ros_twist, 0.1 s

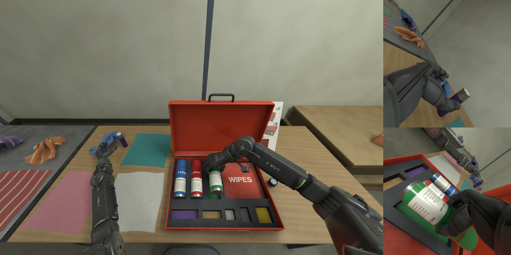R 433 -105 94, 1 0 -100, 0 100 0, 45, tips 12 9 105, 18 67 105, 4 67 105, -11 67 102, -23 64 92. L 586 446 97, 97 -26 0, -26 -97 1, 59, tips 12 -4 105, 18 -76 105, 3 -76 105, -11 -76 102, -23 -75 91. Base. Head 0 43. Camera 137 0 650, 73 0 -68, 0 -100 0

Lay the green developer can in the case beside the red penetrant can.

right_twist: {linear: {x: 0.000, y: 0.000, z: 0.000}, angular: {x: 0.00, y: 0.00, z: 0.00}}
right_gripper: {position: 0.030}
right_thumb: {thumb_x: 0.000, thumb_y: 0.000, thumb_z: 0.000}
right_index: {index_x: 0.000, index_y: 0.000, index_z: 0.000}
right_middle: {middle_x: 0.000, middle_y: 0.000, middle_z: 0.000}
right_ring: {ring_x: 0.000, ring_y: 0.000, ring_z: 0.000}
right_little: {little_x: 0.000, little_y: 0.000, little_z: 0.000}
left_twist: {linear: {x: 0.000, y: 0.000, z: 0.000}, angular: {x: 0.00, y: 0.00, z: 0.00}}
left_gripper: {position: 0.059}
left_thumb: {thumb_x: 0.000, thumb_y: 0.000, thumb_z: 0.000}
left_index: {index_x: 0.000, index_y: 0.000, index_z: 0.000}
left_middle: {middle_x: 0.000, middle_y: 0.000, middle_z: 0.000}
left_ring: {ring_x: 0.000, ring_y: 0.000, ring_z: 0.000}
left_little: {little_x: 0.000, little_y: 0.000, little_z: 0.000}
cmd_vel: {linear: {x: 0.000, y: 0.000}, angular: {z: 0.00}}
head: {pan: 0.00, tilt: 0.00}
